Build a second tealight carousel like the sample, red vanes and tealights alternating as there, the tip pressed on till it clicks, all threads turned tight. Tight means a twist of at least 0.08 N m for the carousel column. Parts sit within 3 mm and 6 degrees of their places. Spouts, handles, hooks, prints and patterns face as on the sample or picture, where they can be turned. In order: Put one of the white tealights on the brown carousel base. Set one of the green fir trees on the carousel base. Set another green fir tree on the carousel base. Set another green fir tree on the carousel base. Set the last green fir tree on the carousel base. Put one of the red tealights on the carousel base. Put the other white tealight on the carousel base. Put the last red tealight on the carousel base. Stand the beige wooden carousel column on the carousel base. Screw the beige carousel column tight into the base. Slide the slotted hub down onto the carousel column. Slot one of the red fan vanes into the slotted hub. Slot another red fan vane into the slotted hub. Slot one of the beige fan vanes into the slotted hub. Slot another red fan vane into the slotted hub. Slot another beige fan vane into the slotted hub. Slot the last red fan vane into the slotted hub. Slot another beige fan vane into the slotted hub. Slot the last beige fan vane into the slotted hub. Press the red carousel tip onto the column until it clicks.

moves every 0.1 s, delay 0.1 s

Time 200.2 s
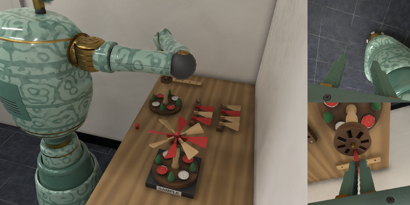C536 R521666539514591538406501533006e524607448 L327713566500600500597500474043e400656565

R500499500
hold
hold
R499498499502500499500
R499497499504500499500
R499498499504500499500
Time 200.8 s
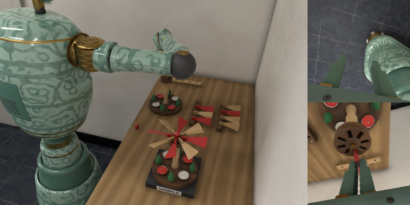C536 R520665539515591540406501533006e524607446 L327713566500600500597500474043e400656565

R500500499503500499500
R500502500502500499500
R499503500
hold
hold
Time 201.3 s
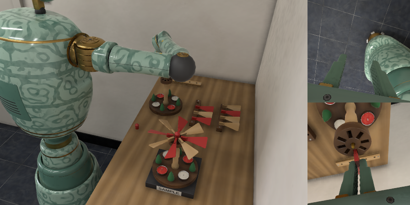C536 R520666539516589543406501533006e523608445 L327713566500600500597500474043e400656565

R500500500
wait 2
R500498499504500500500
R500497498509501499500
R500496498511501499500
R499496499510501500500
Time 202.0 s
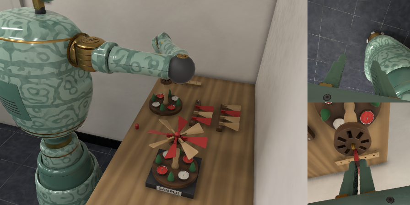C536 R520666539517586548406500534006e522608442 L327713566500600500597500474043e400656565

R499497500506501500500
hold
hold
hold
R500499499501500500500
R500500499502500499500
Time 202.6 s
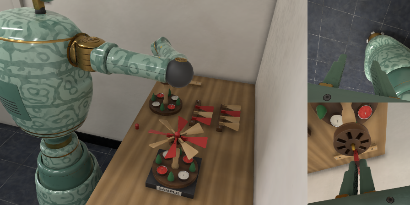C536 R520665539518581555406497535006e521608437 L327713566500600500597500474043e400656565

R499501498502500499500
R499503498
R499505498
R500506499
R499507499
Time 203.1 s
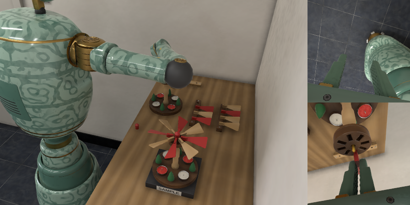C536 R520666539519579558406497534006e520609436 L327713566500600500597500474043e400656565

R499509499
R499510498499500501500
R499512498
R499513498
hold
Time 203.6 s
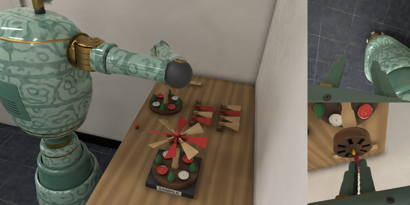C536 R520667539519579558406497534006e520609437 L327713565500600500597500474043e400656565

hold
hold
R499503497501494500500
R498499498504489499500
R498498498503491500500
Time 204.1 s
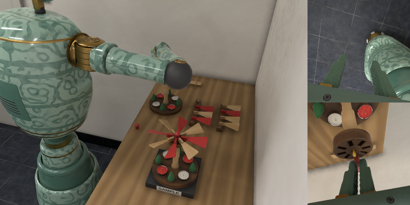C536 R520667539515576563404497527006e519609434 L327713566500600500597500474043e400656565

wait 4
R500500499
hold
hold
R500500499500500499510
R500500499500500499504
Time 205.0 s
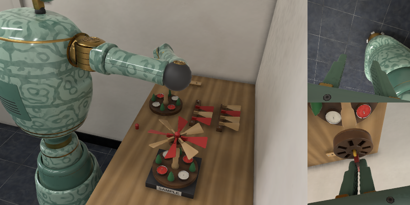C536 R520667538513576564403497524008e519609433 L327713566500600500597500474043e400656565

R500500499500500500500
hold
hold
hold
hold
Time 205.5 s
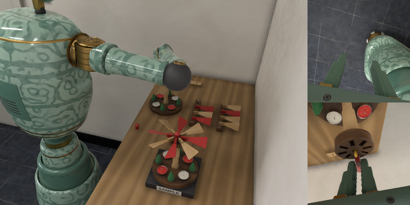C536 R520667538513576564403497524010e519609433 L327713566500600500597500474043e400656565

hold
R501489499498503502508
R502479496497507504500
R507480490495512506500
R512489482494516508500
R520501473492522510500
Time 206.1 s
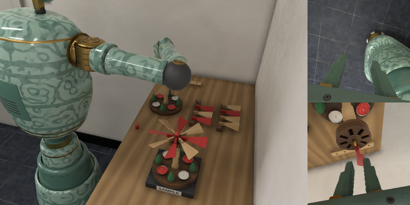C536 R521661536515579559406493533018e518608432 L327713566500600500597500474043e400656565

R526511466490529512500
R530520461490534512500
R530526459490537510500
R530529459490538508500
R530530460490539505500
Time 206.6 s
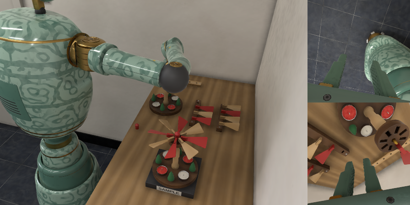C536 R536669516524592532444486581018e516607428 L327713565500600500597500474043e400656565

R529532462491540502500
R526535464492540500500
R521536469494537498500
R516535476495532496500
R510532485496525495500
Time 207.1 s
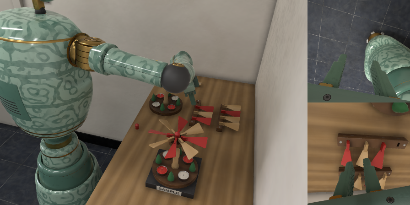C536 R548685499532595502504497600018e518609431 L327713565500600500597500474043e400656565

R505526493497517496500e508506519
R501515497499509497500
R500504500
hold
R500500500
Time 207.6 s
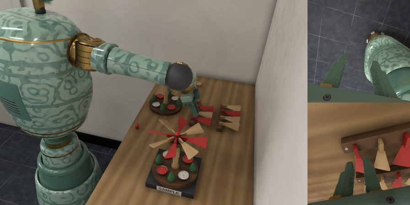C536 R551696495536593489531500595018e520612438 L327713566500600500597500474043e400656565

R500501500
R500507500
R500512500500500501500
R500512499
R500508500
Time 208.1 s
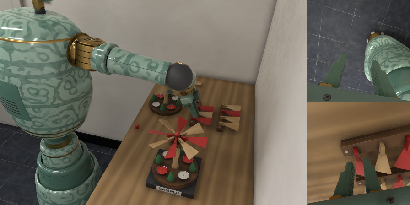C536 R551699495535593489531500595018e521613439 L327713565500600500597500474043e400656565

R500504500
hold
hold
hold
R499499500500500500483
hold
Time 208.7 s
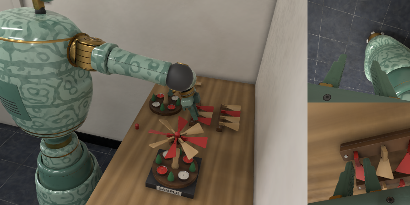C536 R551701495535593489531500595018e521614439 L327713566500600500597500474043e400656565

hold
R500500500
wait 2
R500491500500501500500
R498481501501505501500
R490470507502516503500
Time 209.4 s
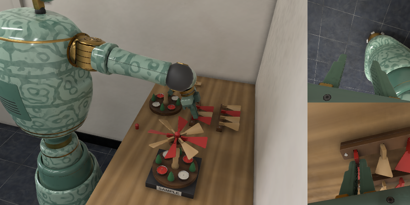C536 R551699495535593488532500595006e521613439 L327713566500600500597500474043e400656565

R480463514503529504500
R471457522503540505500
R465455527502545505500
R461454530499547504500
R460455531497548503500
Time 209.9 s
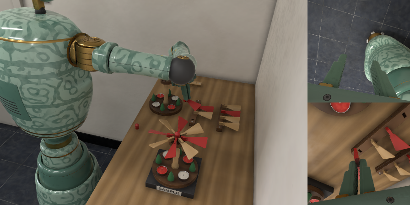C536 R538679505517596477581500559006e523610445 L327713566500600500597500474043e400656565

R459456531495548501500e507488546
R460458531493546500500
R465467528492539499500
R471479523493529499500
R482496513495517499500e499498519
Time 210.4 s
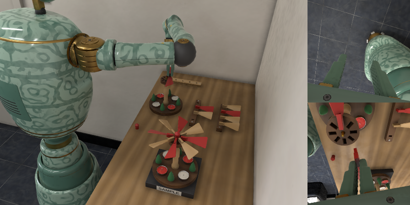C536 R519658521493593463599502486006e526605467 L327713566499600500597500474043e400656565

R493507505498508499500e499501509
R498508500499503500500
R499504499500501500500
R500501500
hold
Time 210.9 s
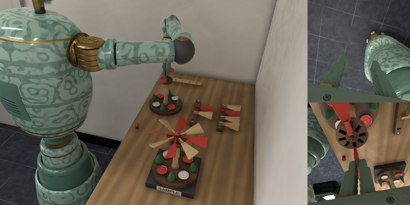C536 R516660523489592461597500474006e526606472 L327713566500600500597500474043e400655565

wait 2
R499500499
R498502499499501498500
R498503500498502498500
R499504500
R500505500
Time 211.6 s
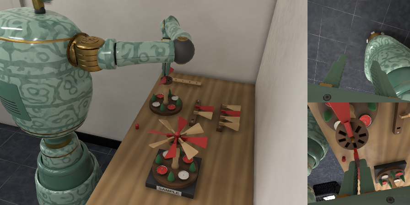C536 R515661523490591460596498472006e526606473 L327713566500600500597500474043e400655565

R500506499
R499506500
R499505500
R500505500
R500505500
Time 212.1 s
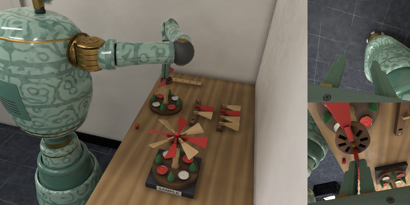C536 R515664523490591460596498472006e526608473 L327713566500600500597500474043e400655565

R500506501
R500508501
R501509500
R501509500
R500509500
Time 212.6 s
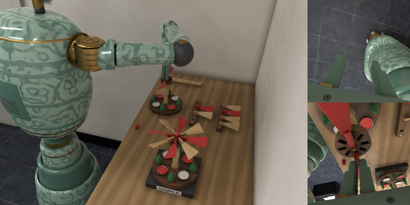C536 R515667523490591460596498472006e526609474 L327713565500600500597500474043e400655565

R500509500
hold
hold
R501500501
hold
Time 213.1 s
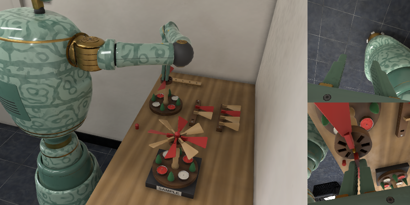C536 R515667523490591459596498472006e526610474 L327713565500600500597500474043e400655565

hold
hold
hold
hold
R500501500501500499510
R500501500501500499504
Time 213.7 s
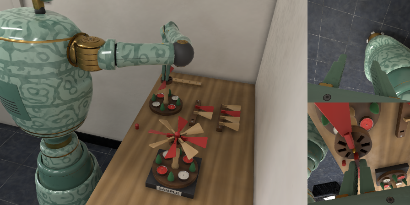C536 R515667523490591459596498472006e526609474 L327713566500600500597500474043e400655565

hold
hold
R500499500500500500497
hold
R500500499500500500503
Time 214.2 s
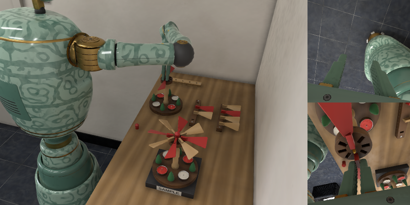C536 R515668523491591460596498472007e526610474 L327713566500600500597500474043e400655565

hold
hold
R500489499501495501500
R503478498503490502500
R511480494504485502500
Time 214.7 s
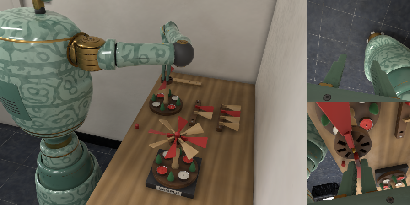C536 R516665523492592461597499477009e526607472 L327713566500600500597500474043e400655565

R521490490505481502500
R531505486506473503500
R539518482507466503500
R543528480506461503500
R544533480506457502500
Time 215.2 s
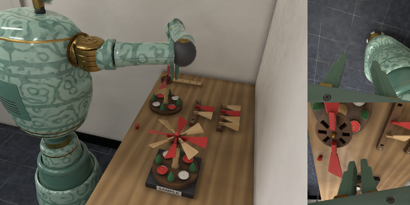C536 R528664517502595469599503516009e526605463 L327713566500600500597500474043e400655565

R543537481504456500500
R540539482503457498500
R534541486501459497500
R527541489500462496500
R517537494500470496500
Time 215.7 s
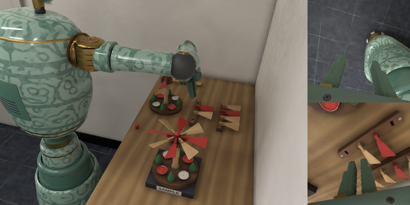C536 R551686507522596484554501584009e524611448 L327713565500600500597500474043e400655565

R508530498500479497500
R502518500500489498500
R500507500500496499500
hold
hold
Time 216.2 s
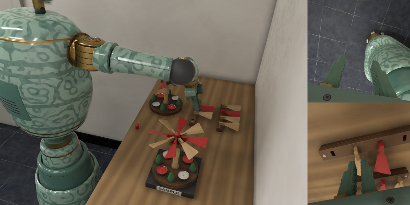C536 R554697506529595491530500595009e524613447 L327713566500600500597500474043e400655565

R501505499500501500508
R502510499
R502511499
R501508500
hold
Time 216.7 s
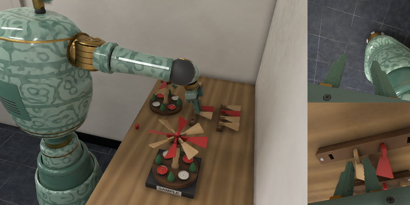C536 R555700505529595490531500595017e524614449 L327713566500600500597500474043e400655565

R499501500
hold
hold
R500499500500500500483
hold
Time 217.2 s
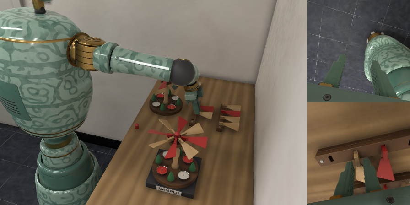C536 R555701505529595490531500595017e524615449 L327713566500600500597500474043e400655565

hold
hold
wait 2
R500492500
R499482500500502500500
R491471504500508501500
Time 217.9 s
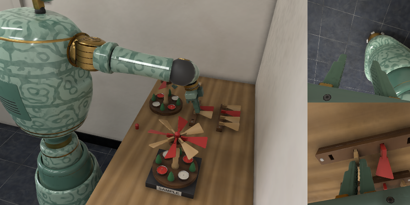C536 R555699506529595490531500595006e524614449 L327713566500600500597500474043e400655565

R482463508500515501500
R473456513499520501500
R466452517499523501500
R461451519498525501500
R460452520497525500500
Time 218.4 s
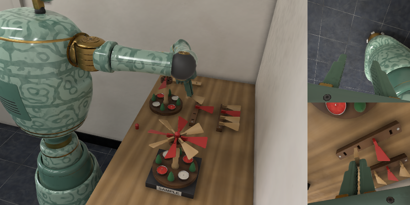C536 R543678512524596482559501581006e524609451 L327713566500600500597500474043e400655565

R460454521497524499500
R461458521497523499500
R467470517497519499500
R475484513498514499500
R486498507499508500500
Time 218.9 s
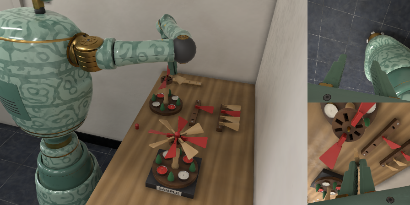C536 R523658523515594470586502551006e526601468 L327713566500600500597500474043e400655565

R494506502
R499507500500501500500
R500504500
hold
hold
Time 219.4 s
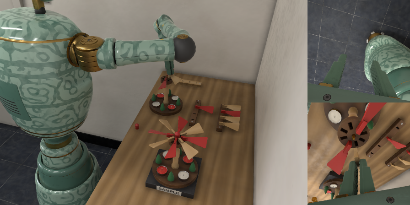C536 R522660524514594469588503548006e526603470 L327713566500600500597500474043e400655565

hold
R500500500500499499500
R500501501500499497500
R500503501500499497500
R499505500500499498500
R499506499
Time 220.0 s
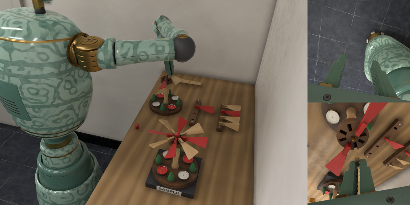C536 R522661524518593469587500549006e526603470 L327713566500600500597500474043e400655565

R500506499
R500505500
R500505500
R500505500
R499505500
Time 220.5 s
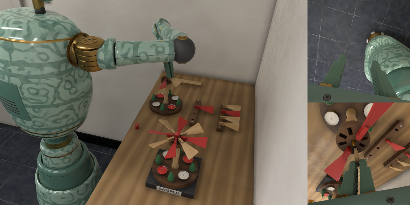C536 R522664524518593469587500550006e526604471 L327713566500600500597500474043e400655565

R499505501
R499506501
R500507500
R500508500
R500509500
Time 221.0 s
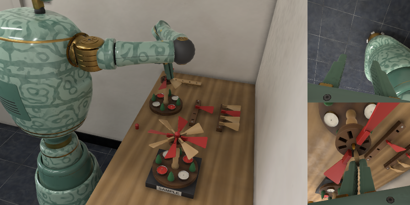C536 R522666524519593469587499549006e526606471 L327713565500600500597500474043e400655565

R500509500
R500508500
hold
R500508500
R500500501
hold
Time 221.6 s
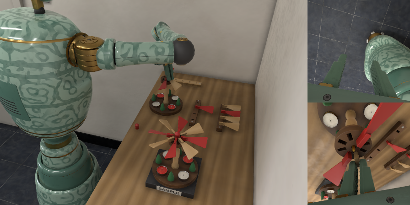C536 R522667524519593468587499549006e526606471 L327713565500600500597500474043e400656565

hold
hold
hold
hold
R499501500501500500510
R499501499501500500504
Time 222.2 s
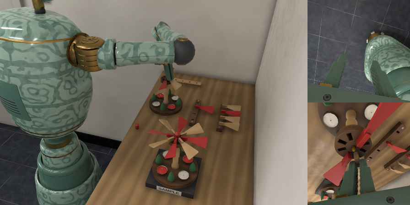C536 R522667524518593469587499550006e526606471 L327713566500600500597500474043e400655565

R499500499
hold
R500499500500500500497
hold
R500501500500500500503
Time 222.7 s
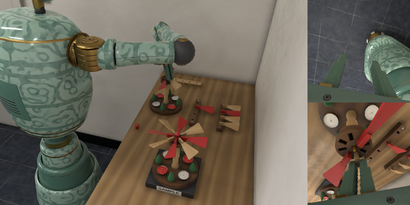C536 R522667524519593469587499550007e526606471 L327713566500600500597500474043e400655565

hold
hold
R501489499500498501500
R503479498500496501500
R510479497501494502500
